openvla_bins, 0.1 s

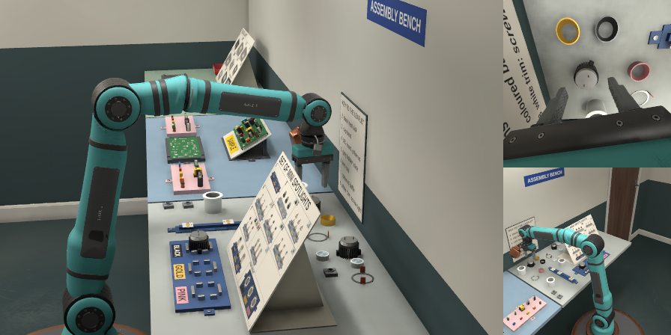R 175 49 2206, 0 95 33, -95 11 -29, 68. Base. Camera 858, -1 -95 -33

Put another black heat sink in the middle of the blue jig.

128 128 128 128 128 128 157 128 128 128
